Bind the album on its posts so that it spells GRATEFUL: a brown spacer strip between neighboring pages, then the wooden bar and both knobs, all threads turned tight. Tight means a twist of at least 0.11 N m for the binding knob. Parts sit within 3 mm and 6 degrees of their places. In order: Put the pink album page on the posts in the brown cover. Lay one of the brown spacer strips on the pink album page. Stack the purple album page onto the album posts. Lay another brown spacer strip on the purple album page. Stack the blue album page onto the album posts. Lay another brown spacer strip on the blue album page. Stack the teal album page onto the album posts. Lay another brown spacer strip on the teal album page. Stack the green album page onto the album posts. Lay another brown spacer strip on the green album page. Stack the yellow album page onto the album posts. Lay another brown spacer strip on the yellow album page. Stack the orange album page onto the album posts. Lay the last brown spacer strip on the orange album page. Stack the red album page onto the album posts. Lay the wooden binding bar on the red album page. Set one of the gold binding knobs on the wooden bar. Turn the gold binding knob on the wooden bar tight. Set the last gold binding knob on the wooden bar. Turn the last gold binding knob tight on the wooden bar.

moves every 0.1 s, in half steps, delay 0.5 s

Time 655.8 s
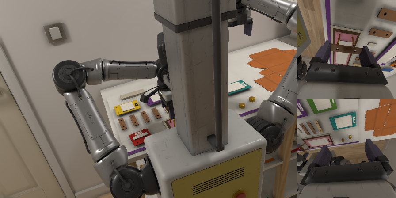C532 R578606510500600500595500530094e629593456 L500650457500600500470500595079e423588434

hold
hold
hold
L500506502
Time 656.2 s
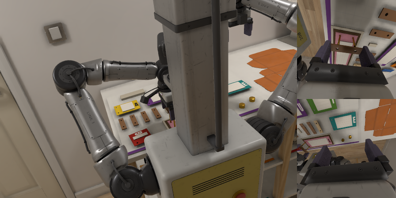C532 R578606510500600500595500530094e629593456 L500651457500600500470500595079e423589434

L500510502
L500512500
L500514500
L500528500
L500542500e506508511
L500550500e508508514
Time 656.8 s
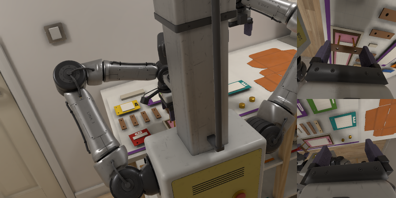C532 R578606510500600500595500530094e629593456 L500653457500600500470500595079e423589435

L500548500
L500536500
L500524500
hold
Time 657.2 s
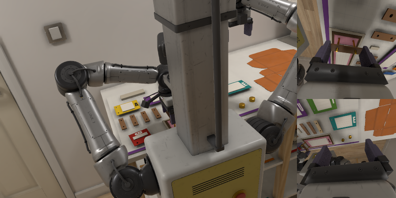C532 R578606511500600500595500530094e629593456 L500659457500600500470500596079e424591437

L500502500
hold
hold
L500500500500500500515
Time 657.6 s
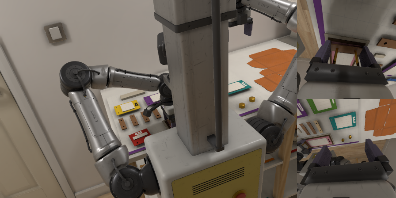C532 R578606511500600500595500530094e629593456 L500667457500600500470500595079e425593440

hold
hold
hold
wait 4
L500492500
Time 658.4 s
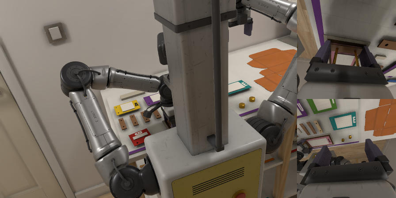C532 R578606511500600500595500530094e629593456 L500667457500600500470500595082e425593440

L500476500
L500454502
L497430506e491480472
L490430521e488484476
L482450545e485500491
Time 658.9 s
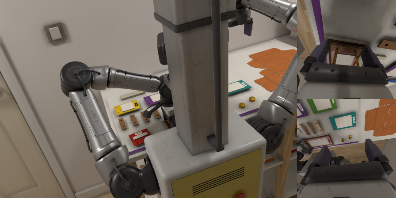C532 R578606511500600500595500530094e629593456 L500667457500600500470500595094e425593440

L471474572e484516507
L463490591e484526520
L460502599e487532526
L458512600502500500500e493534529
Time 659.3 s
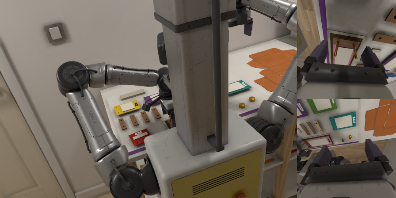C532 R578606511500600500595500530094e629593456 L499655458500600500470500595094e422590435

L458520598e497536530
L460528597e502538533
L463530593e506538534
L466528585e509534532
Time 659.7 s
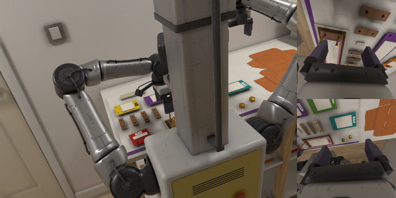C532 R578606511500600500595500530094e629593456 L492650474500600499470501595094e419595439

L474524566e508528526
L482516542e507518516
L490512523
L497510508
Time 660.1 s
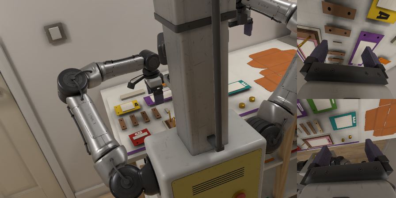C532 R578606510500600500595500530094e629593456 L483655496500600500470501595094e419603446

L502508502
L502506500
hold
hold
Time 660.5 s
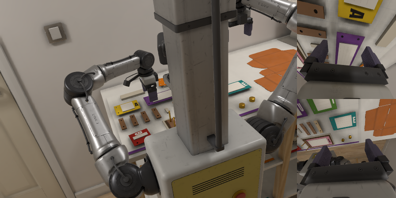C532 R578606511500600500595500530094e629593456 L477659508500600500470500596094e420608450

hold
L513512504
L525524509
L521530506
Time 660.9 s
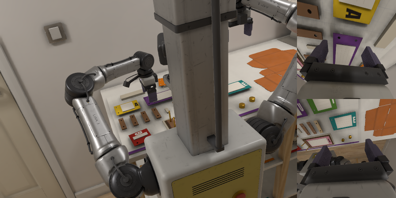C532 R578606511500600500595500530094e629593456 L477661509500600500470500596094e420608450

L510528502
L502518500
hold
hold
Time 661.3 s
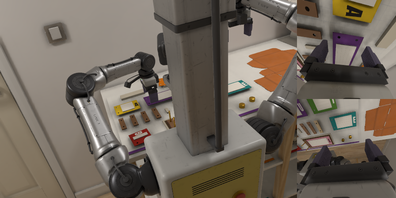C532 R578606510500600500595500530094e629593456 L480663509500600500470500595094e422610452

L502500500500500500480
hold
L500500500
hold
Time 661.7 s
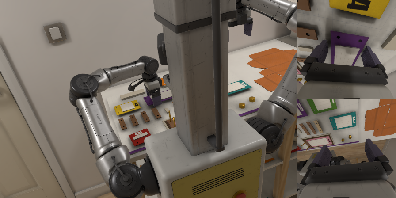C532 R578606510500600500595500530094e629593456 L481667510500600500470500595094e423611453

hold
hold
L500498500
L500486500500500500492
